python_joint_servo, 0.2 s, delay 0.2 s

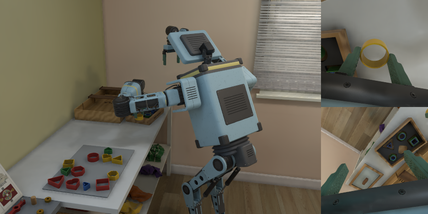R joints 145 3 -71 73 -67 116 -100, 432 20 411, 0 0 -100, 0 100 0, 110. L joints 95 68 -65 126 86 -98 68, 401 315 99, -1 0 -100, -21 98 0, 53. Torso joints 399. Base. Camera -1164 1330 841, 75 -57 -35, -60 -80 1
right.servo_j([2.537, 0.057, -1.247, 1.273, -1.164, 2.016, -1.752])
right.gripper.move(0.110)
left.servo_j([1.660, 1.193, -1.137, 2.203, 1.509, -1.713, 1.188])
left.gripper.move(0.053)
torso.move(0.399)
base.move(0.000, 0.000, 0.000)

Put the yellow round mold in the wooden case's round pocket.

right.servo_j([2.538, 0.057, -1.246, 1.272, -1.164, 2.016, -1.751])
left.servo_j([1.719, 0.856, -1.180, 2.007, 1.438, -1.780, 1.292])
left.gripper.move(0.047)
